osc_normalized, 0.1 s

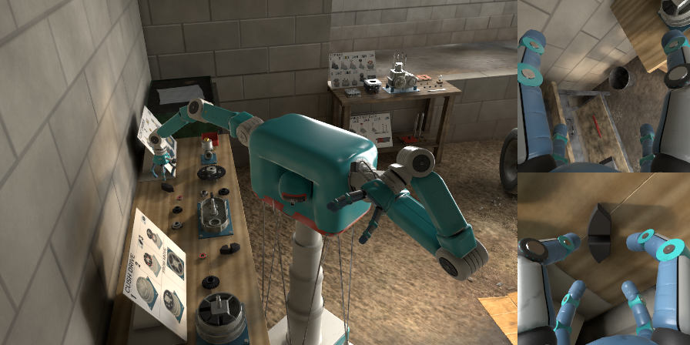R 147 -813 93, 2 -1 -100, 84 -54 2, 63, tips 0 -38 123, 38 0 123, 0 38 123, -38 0 124. L 319 377 539, 73 -31 -61, -47 -87 -13, 126, tips 0 73 123, 73 0 123, 0 -73 123, -73 0 123. Base. Camera 991 793 1161, -58 -62 -52, -72 70 -3

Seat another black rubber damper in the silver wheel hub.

[-0.003, -0.003, 0.002, 0.000, 0.000, 0.000, 0.01, 0.000, 0.000, 0.000, 0.000, 0.000, 0.000, 0.000, 0.000, 0.000, 0.000, 0.000, 0.000, 0.000, 0.000, 0.000, 0.000, 0.000, 0.000, -1.00, 0.000, 0.000, 0.000, 0.000, 0.000, 0.000, 0.000, 0.000, 0.000, 0.000, 0.000, 0.000, 0.000, 0.000, 0.000]
